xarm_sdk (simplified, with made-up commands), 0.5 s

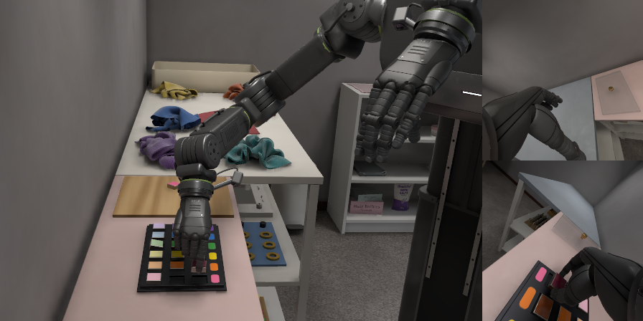R 466 -224 42, 0 0 -100, 64 77 -1, 12, tips 12 22 105, 12 56 105, 6 38 53, -9 36 47, -18 35 43. L 465 122 360, 0 0 -100, -100 0 0, 81, tips 13 10 103, 18 -89 104, 3 -90 105, -11 -90 102, -24 -88 86. Base. Camera 967 425 519, -64 -70 -32, -75 66 5
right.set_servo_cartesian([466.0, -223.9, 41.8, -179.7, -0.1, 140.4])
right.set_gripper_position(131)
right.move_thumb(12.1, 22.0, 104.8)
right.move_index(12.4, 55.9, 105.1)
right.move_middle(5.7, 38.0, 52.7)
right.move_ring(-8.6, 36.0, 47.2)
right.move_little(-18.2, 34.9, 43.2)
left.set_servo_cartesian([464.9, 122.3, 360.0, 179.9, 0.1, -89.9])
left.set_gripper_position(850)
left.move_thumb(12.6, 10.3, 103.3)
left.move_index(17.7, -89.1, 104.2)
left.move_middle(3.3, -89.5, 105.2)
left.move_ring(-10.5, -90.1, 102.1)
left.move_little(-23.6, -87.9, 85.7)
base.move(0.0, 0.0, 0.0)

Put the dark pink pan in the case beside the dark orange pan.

right.set_servo_cartesian([471.3, -217.1, 27.5, -180.0, 0.1, 144.5])
right.set_gripper_position(0)
right.move_thumb(13.1, 32.1, 102.5)
right.move_index(13.7, 46.5, 102.6)
right.move_middle(5.7, 37.7, 52.8)
right.move_ring(-8.7, 36.2, 47.1)
right.move_little(-17.7, 34.0, 43.9)
left.set_servo_cartesian([464.7, 122.1, 360.1, 179.8, 0.1, -89.9])
base.move(-0.1, 0.1, 0.0)
